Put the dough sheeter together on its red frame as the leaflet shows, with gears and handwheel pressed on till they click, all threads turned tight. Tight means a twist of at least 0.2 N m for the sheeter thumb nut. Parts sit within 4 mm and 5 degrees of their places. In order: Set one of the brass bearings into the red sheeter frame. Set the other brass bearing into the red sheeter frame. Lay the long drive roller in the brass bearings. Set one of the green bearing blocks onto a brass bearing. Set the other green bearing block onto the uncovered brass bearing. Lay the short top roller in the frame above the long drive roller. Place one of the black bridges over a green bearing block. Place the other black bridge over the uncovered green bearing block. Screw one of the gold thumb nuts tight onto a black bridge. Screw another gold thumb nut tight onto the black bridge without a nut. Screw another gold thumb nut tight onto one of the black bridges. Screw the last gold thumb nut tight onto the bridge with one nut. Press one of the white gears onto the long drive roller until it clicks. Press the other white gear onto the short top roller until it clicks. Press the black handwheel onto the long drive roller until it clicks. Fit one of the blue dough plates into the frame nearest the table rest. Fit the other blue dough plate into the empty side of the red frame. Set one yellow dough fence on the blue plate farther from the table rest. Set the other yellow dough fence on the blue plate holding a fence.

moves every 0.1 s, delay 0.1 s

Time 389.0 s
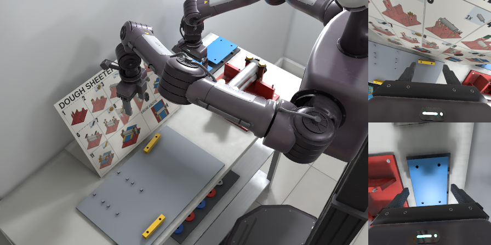C551 R502786554499600500423500564110e568682538 L453753475500600500546500589070e494664415

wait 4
R503499498
hold
hold
R502499499
R502502499
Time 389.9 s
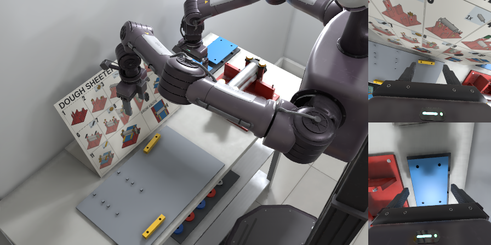C551 R502786554499600500423500564110e568682539 L454753475500600500546500589070e494664415

R502506499500501499500
R502510498
R501511498
R501509498
R501504498
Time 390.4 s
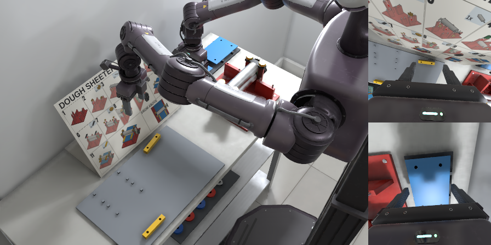C551 R502791554500600500424501565110e566685537 L453753475500600500546500589070e494664415

R502501498
hold
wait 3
R501500499501500500460
R501500499501500500460
R501499499500500500460
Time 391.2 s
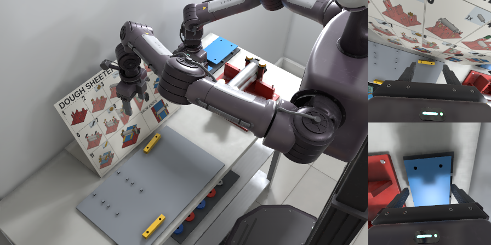C551 R502792554500600500424500565110e566686536 L453753475500600500546500589070e494664415

R501499499500500500460
R502499499500500500490
R502499499500500500490
R502499499500500500490
hold
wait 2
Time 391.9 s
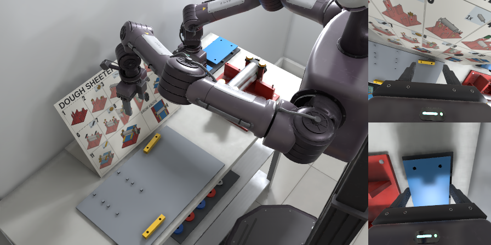C551 R502792554500600500424500565099e566686536 L454753475500600500546500589070e494664415

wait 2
R502494498
R503489498
R506480497
R511472494
R520466491
R528464487
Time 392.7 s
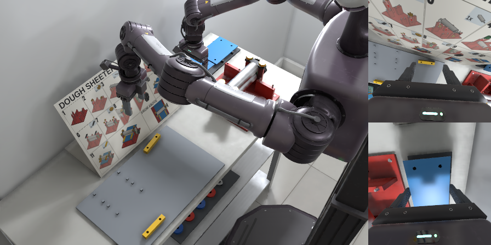C551 R505783552500600501424500565099e573678543 L453753475500600500546500589070e494664415

R534465484
R537469482
R538475482
R535482483
R527493486e519494506
